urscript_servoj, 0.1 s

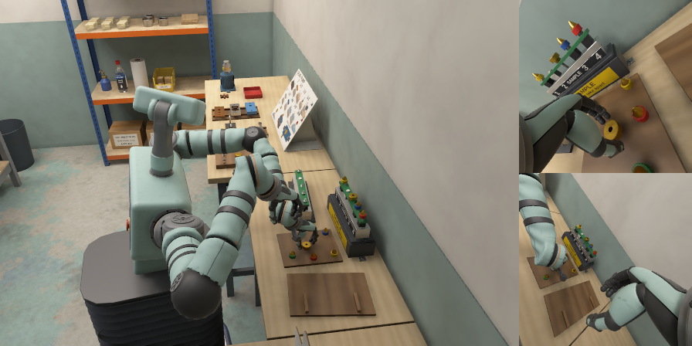R joints 95 114 -38 136 141 -96 74, 349 -273 334, 0 0 -100, 98 17 0, 42, tips 13 12 105, 18 66 105, 3 67 105. L joints 110 13 -99 87 94 -96 150, 498 -87 33, 0 1 -100, -96 -29 0, 40, tips 13 -13 105, 18 -66 106, 4 -65 105. Torso joints 195. Base. Camera 76 -1029 1002, 22 80 -55, 96 -27 -1
servoj([1.6502, 1.9890, -0.6593, 2.3688, 2.4536, -1.6712, 1.2988]) # right
rq_move(123) # right
set_thumb([0.013, 0.012, 0.105]) # right
set_index([0.018, 0.066, 0.105]) # right
set_middle([0.003, 0.067, 0.105]) # right
servoj([1.9218, 0.2326, -1.7352, 1.5150, 1.6326, -1.6751, 2.6110]) # left
rq_move(130) # left
set_thumb([0.013, -0.013, 0.105]) # left
set_index([0.018, -0.066, 0.106]) # left
set_middle([0.004, -0.065, 0.105]) # left
set_torso([0.195])
set_base([0.000, 0.000, 0.0000])

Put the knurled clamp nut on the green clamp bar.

rq_move(121) # right
set_thumb([0.013, 0.011, 0.105]) # right
set_index([0.018, 0.066, 0.106]) # right
servoj([1.9177, 0.2303, -1.7372, 1.5128, 1.6278, -1.6726, 2.6112]) # left
rq_move(129) # left
set_middle([0.004, -0.066, 0.105]) # left
set_base([0.000, 0.000, -0.0002])
